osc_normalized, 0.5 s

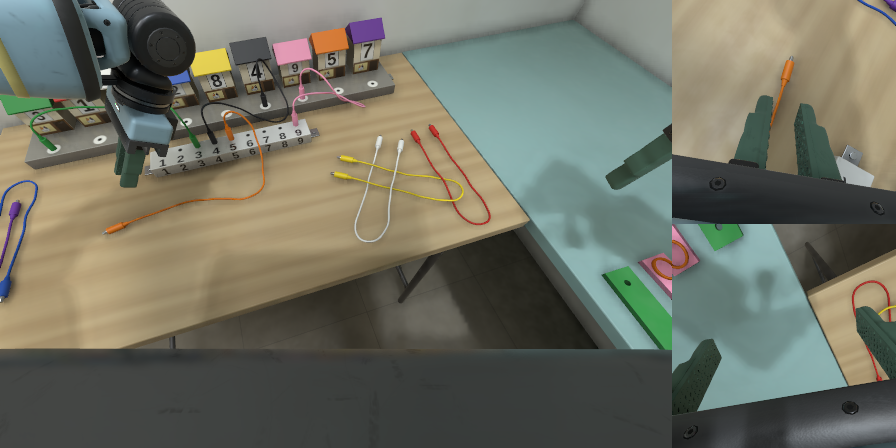R 428 -391 185, 8 1 -100, -7 100 1, 110. L 497 324 103, -39 51 -77, 80 59 -1, 20. Base. Head 0 60. Camera 213 0 443, 50 0 -87, 0 -100 0

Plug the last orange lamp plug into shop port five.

[0.000, 0.000, 0.000, 0.000, 0.000, 0.000, -1.00, -0.029, 0.053, -0.146, 0.107, 0.070, -0.094, 0.64, 0.000, 0.000, 0.000, 0.000, 0.000]
